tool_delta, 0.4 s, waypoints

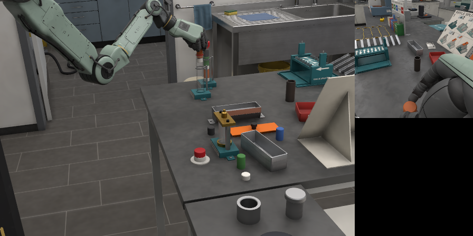R 69 433 1666, 29 82 49, 88 -3 -48, 11, tips 23 33 148, 21 73 150, 8 54 76, -14 52 68. Base. Camera 647, -2 41 91, 100 5 0

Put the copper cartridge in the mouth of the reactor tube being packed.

R507500491500500500504t499496500i499506500m500500501r500499502
